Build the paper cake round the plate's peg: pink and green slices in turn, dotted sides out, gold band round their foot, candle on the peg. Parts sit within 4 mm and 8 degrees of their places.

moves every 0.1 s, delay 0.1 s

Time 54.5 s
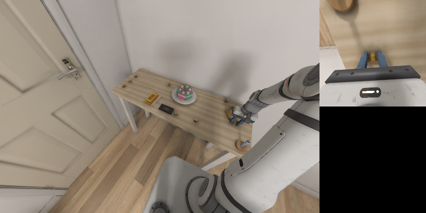C551 R621651335500600500414500550028e580526284

R500500500500500500481
hold
hold
hold
hold
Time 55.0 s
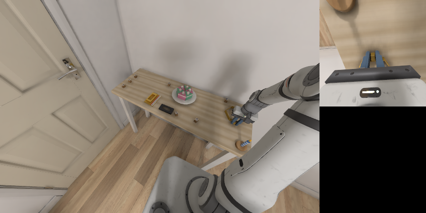C551 R621651335500600500414500550011e580527284

hold
R500498500
R500487500
R499473500
R493460503
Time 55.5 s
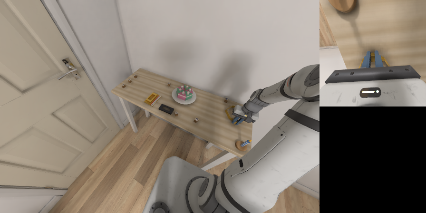C551 R621646335500600500414500550011e578525282

R486455507
R474461514
R464470520
R456481524
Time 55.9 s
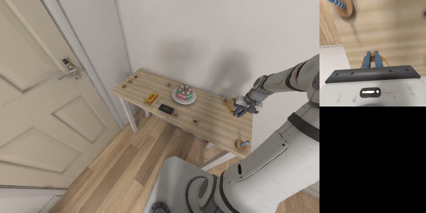C551 R611630341500600500414500550011e569520276

R453488526
R452494527501501501500
R452497527
R451499526
